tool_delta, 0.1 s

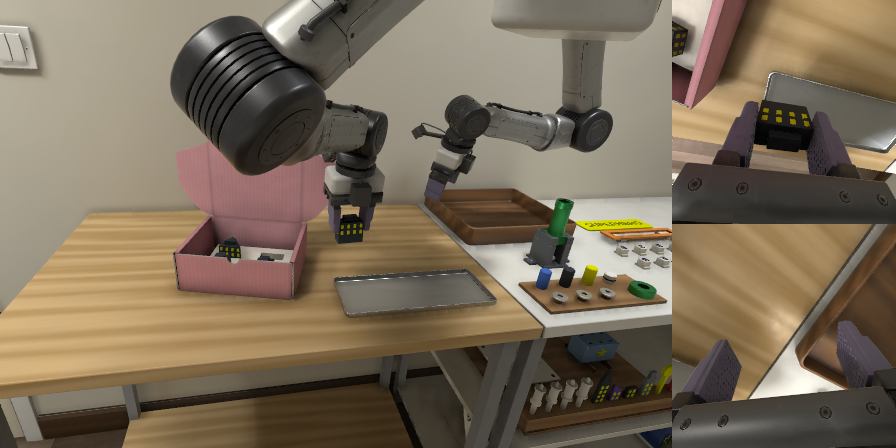R 269 292 900, -9 96 26, 55 -17 82, 94. L 41 298 671, -3 99 12, 96 -1 28, 48. Base. Camera 1239, 2 41 91, 100 -5 0

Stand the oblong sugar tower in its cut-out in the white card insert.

R500500500500500500500 L531454499499501514495 B500500500
